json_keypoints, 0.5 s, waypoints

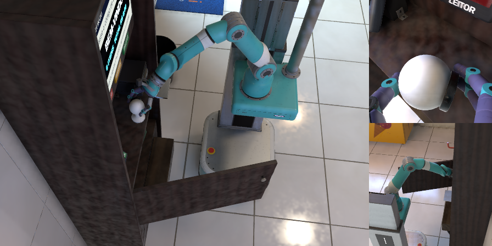R 341 -491 991, 53 -56 -64, -73 -68 -1, 62, tips 0 -41 122, 10 34 123, -10 36 123. Camera 1223 -217 2234, -55 -5 -83, -12 99 2
{"arm": {"points": [278.2, -424.1, 1067.9, 371.4, -463.5, 991.5, 311.1, -519.1, 990.6], "thumb": [0.0, -41.0, 122.4], "index": [9.7, 34.5, 123.4], "middle": [-9.7, 36.2, 123.0]}}

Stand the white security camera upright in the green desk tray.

{"arm": {"points": [277.8, -420.3, 1083.3, 362.8, -467.2, 1006.8, 318.9, -507.8, 1006.1], "thumb": [0.0, -9.8, 116.2], "index": [9.7, 14.0, 119.5], "middle": [-9.7, 10.2, 118.5]}}
